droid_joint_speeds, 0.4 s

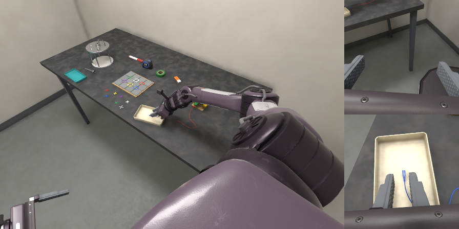R joints 22 58 -41 63 -28 9 -130, 587 -442 42, 65 28 -71, 40 -92 0, 22. L joints 85 49 -124 96 -16 45 -146, 407 65 165, -27 -84 -48, -92 36 -12, 110. Torso joints 829. Camera 108 -59 737, 44 -48 -76, -74 -67 0

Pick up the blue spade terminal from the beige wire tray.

[0.19, -0.18, -0.10, -0.29, -0.04, 0.03, -0.12, 0.87, 0.00, 0.00, 0.00, 0.00, 0.00, 0.00, 0.00, 0.00, 0.000]
